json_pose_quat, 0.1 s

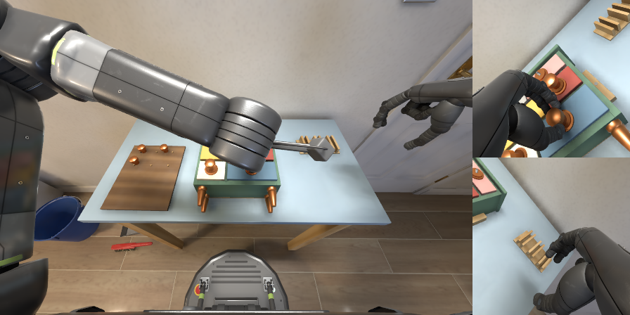R 380 -345 230, 0 0 -100, 94 33 0, 55, tips 15 12 125, 24 81 125, 6 82 125, -10 40 66, -22 39 59. L 367 -44 137, 0 0 -100, -99 17 0, 20, tips 15 -29 124, 24 -63 125, 6 -63 126, -10 -40 59, -21 -40 54. Base. Head 0 46. Camera 133 -3 468, 60 0 -80, 0 -100 0
{"right": {"position": [0.380, -0.345, 0.230], "rotation": [0.001, -0.578, -0.816, 0.001], "gripper": 0.055, "thumb": [0.015, 0.012, 0.125], "index": [0.024, 0.081, 0.125], "middle": [0.006, 0.082, 0.125], "ring": [-0.010, 0.040, 0.066], "little": [-0.022, 0.039, 0.059]}, "left": {"position": [0.367, -0.044, 0.137], "rotation": [0.000, 0.643, -0.766, -0.003], "gripper": 0.020, "thumb": [0.015, -0.029, 0.124], "index": [0.024, -0.063, 0.125], "middle": [0.006, -0.063, 0.126], "ring": [-0.010, -0.040, 0.059], "little": [-0.021, -0.040, 0.054]}, "base": [0.000, 0.000, 0.000], "head": [0.001, 0.800]}

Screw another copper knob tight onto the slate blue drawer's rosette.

{"right": {"position": [0.381, -0.345, 0.230], "rotation": [0.001, -0.578, -0.816, 0.002], "thumb": [0.015, 0.011, 0.125], "little": [-0.021, 0.039, 0.059]}, "left": {"rotation": [-0.001, 0.435, -0.900, -0.004], "gripper": 0.005, "thumb": [0.016, -0.049, 0.118], "index": [0.022, -0.054, 0.122], "middle": [0.005, -0.054, 0.122], "ring": [-0.010, -0.040, 0.058], "little": [-0.021, -0.041, 0.052]}}
